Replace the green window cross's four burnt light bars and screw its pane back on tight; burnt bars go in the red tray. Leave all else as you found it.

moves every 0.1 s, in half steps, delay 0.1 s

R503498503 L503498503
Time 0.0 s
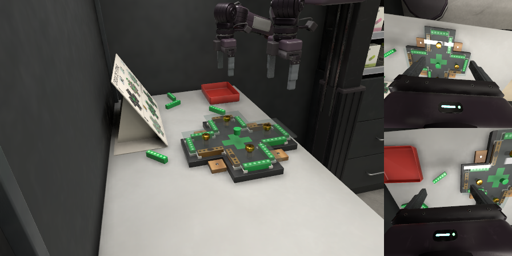C527 R529577517500600500523500403110e594547576 L562568447500600500523500403110e616469407

B502502501
B507509503
R500500500 B514518507
B521527511
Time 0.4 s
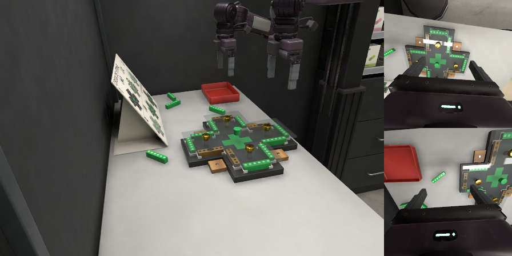C527 R528576515500600500523500403110e593547574 L562567445500600500523500403110e616469405

B528535513
B533541515
B536546518
B538550519
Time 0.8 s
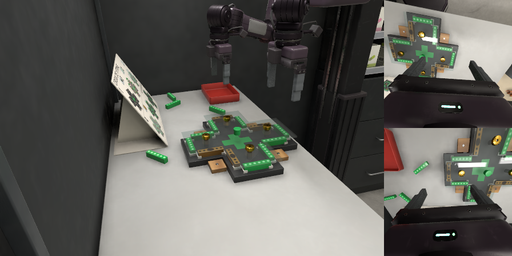C527 R520577490500600500527500404110e583547555 L557568422500600500527500404110e613469388

L504496504 B539551519
B539551520
B538550520
B536547518
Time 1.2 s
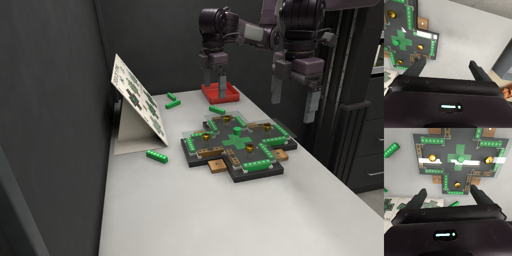C527 R512577457500600500533500406110e571547526 L553568392500600500533500406110e611469361

B533541515
B528535513
B522528511
B515520508
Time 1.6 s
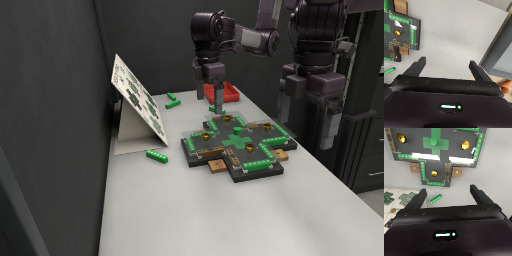C527 R507577430500600501538501407110e562547502 L550568367500600501537500407110e610469338

B508510504
hold
hold
hold
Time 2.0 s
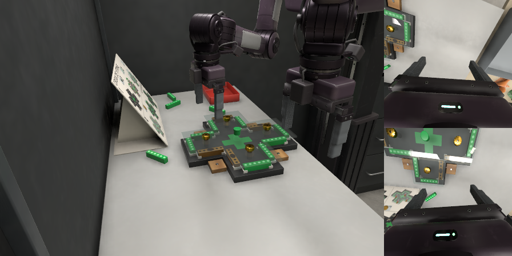C527 R506577425500600500539500408110e560547494 L550567362500600500538500408110e610469331

hold
hold
hold
hold
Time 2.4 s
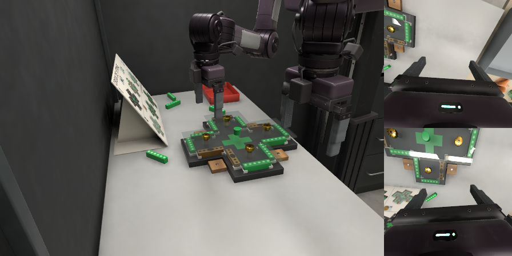C527 R506577425500600500538500408110e560547494 L550568362500600500538500408110e610469332

hold
hold
hold
R501502501 L501502501
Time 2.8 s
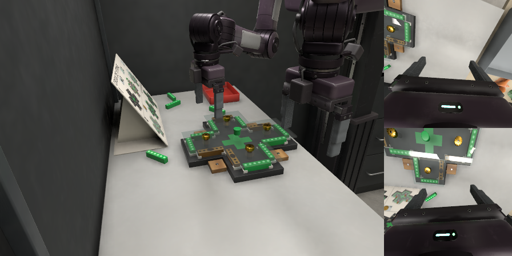C527 R506577425500600500538500408110e560547494 L550567363500600500538500408110e610469331

R500516500e497514495 L501516501e497516500
R501530501e497532495 L501532501e497534500
R502538504e497542497 L501538501e497542500
R500532503e497536497 L500532503e497536500
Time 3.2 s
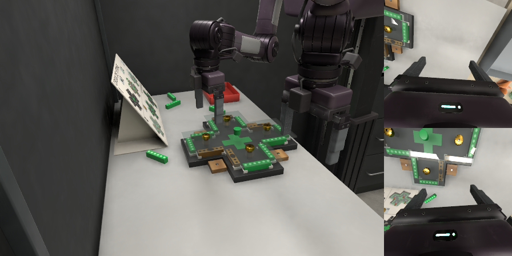C527 R506582425500600500538500408110e560551494 L550573362500600500538500408110e610473331

R502520504e497522497 L502518504e497522500
hold
hold
hold
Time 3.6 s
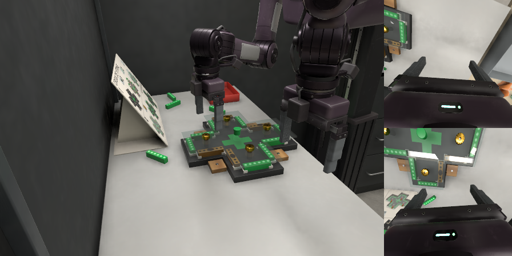C527 R506585425500600500538500408110e560556494 L550576362500600500538500408110e610478331

hold
hold
R499498501
R491490495497496506500
R479478487497490516500
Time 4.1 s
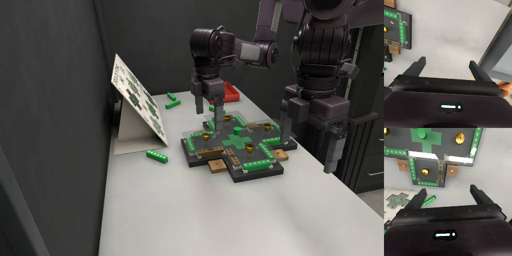C527 R506585425500600500538500408110e560556494 L550576362500600500538500408110e610478331

R466464478494484527500
R456450466491478537500
R452436454488470543500
R453422445487462550500
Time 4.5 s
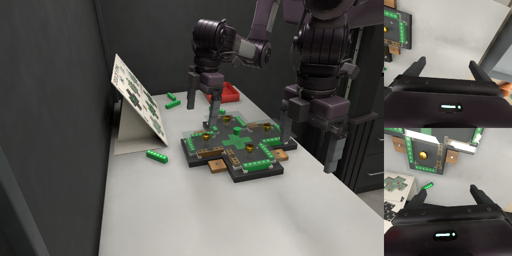C527 R499578420481598495549505413110e553555496 L550576362500600500538500408110e610478331

R464412435488454556500
R482410433488448559500
R503416433489440557500
R524430441495434554500e417450533
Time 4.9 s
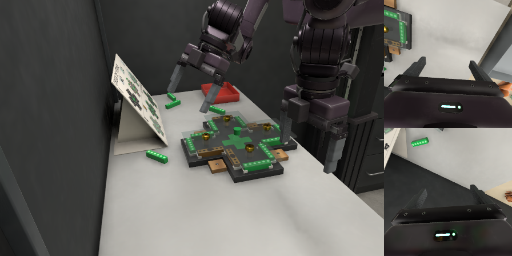C527 R491560405448582475570523432110e536549502 L550576362500600500538500408110e610478331

R544452454501428549500e416438537
R560484475511426542500e420430544
R568518505519428533500e428422551
R566548537527430524500e437416559
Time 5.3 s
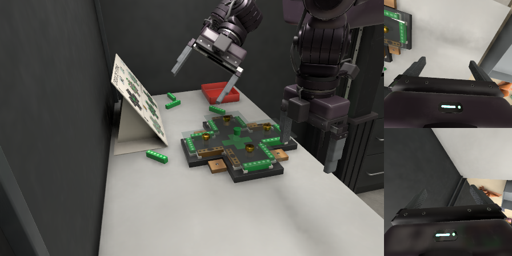C527 R499550395443561446581553474110e518536511 L550576362500600500538500408110e610478331

R558570573538436515500e447412560
R546584608544444507500e458410562
R535590638549454499500e470412564
R527586659553466491500e479418559
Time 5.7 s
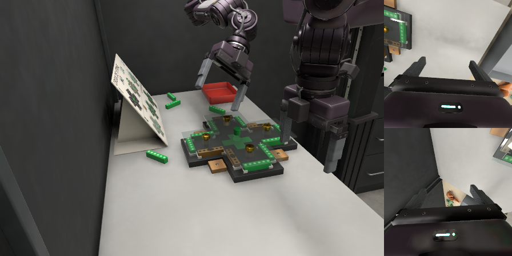C527 R511564409462570440572563528110e506516524 L550576362500600500538500408110e610478331

R521572672553474486500e491418559
R518556675550484483500e499426558
R521542672547492480500e508438551
R524528656541496481500e512448546
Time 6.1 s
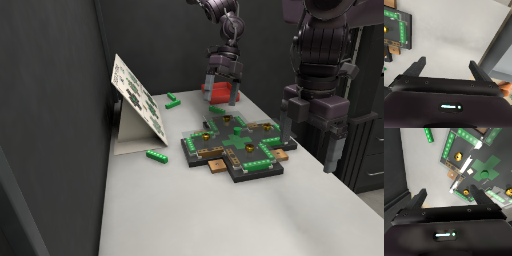C527 R516580445480591465568539562110e504499538 L550576362500600500538500408110e610478331

R526514636536500481500e513456539
R528506616532502483500e512468532
R525500592526504486500e508476521
R521498567518504489500e508480515
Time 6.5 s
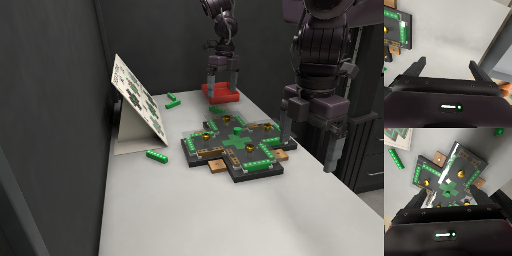C527 R522584475494599490571511570110e507489548 L550576363500600500538500408110e610478331

R514498542512502492500
R508498521
R505500507
hold
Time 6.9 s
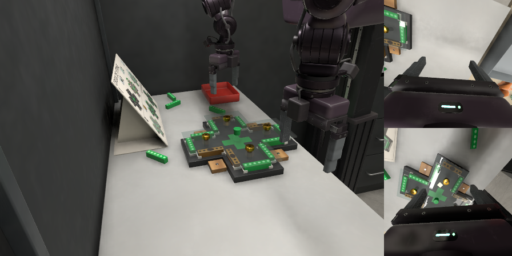C527 R525583485500600500572500569110e509487551 L550576363500600500538500408110e610478331

hold
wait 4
R503498503
hold
hold
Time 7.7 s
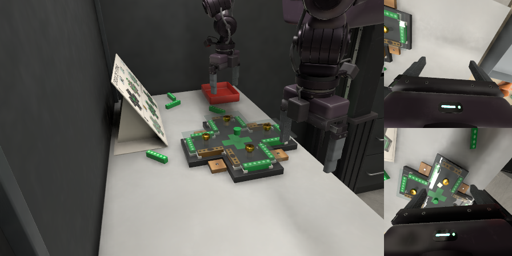C527 R525584485500600500572500569110e509487551 L550576363500600500538500408110e610478331

hold
R503520494500500500460 L497506521500538500460
R504544487500500500460 L492514541500576500460
R505566483500500500460 L490518550500592500460
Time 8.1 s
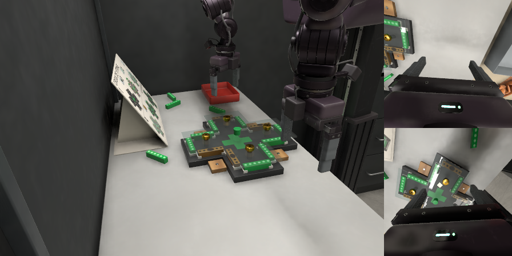C527 R525587484500600500572500569110e508488550 L550577366500600500519500402110e609478332

R505580480500500500460 L490518550500594500500e447494509
R505580486500500500460 L491516549500596500500e444490512
R504570493499502501460 L493514550500596500460e451502510
R504552498 L494516551500596500460e452514511
